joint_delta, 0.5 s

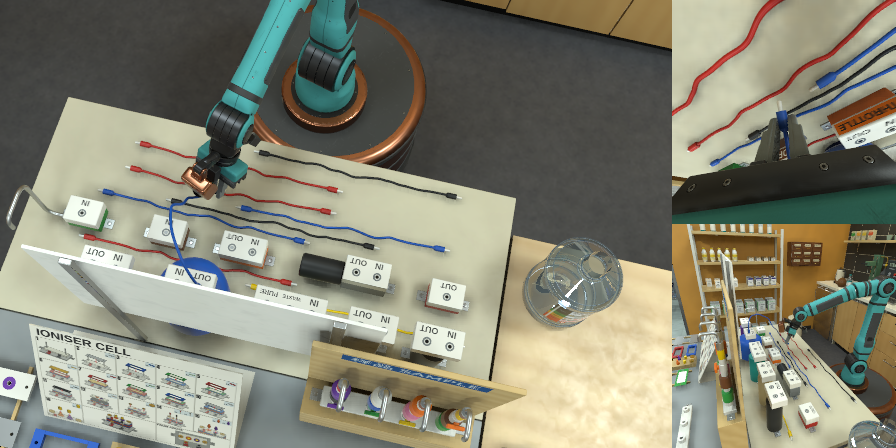R joints 3 -10 124 -3 44 10, 604 -37 838, 36 -5 -93, 20 98 2, 13. Base. Camera 1116 418 2494, -32 -10 -94, -43 90 5

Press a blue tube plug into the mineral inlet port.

R563525413703410169488 B500500500
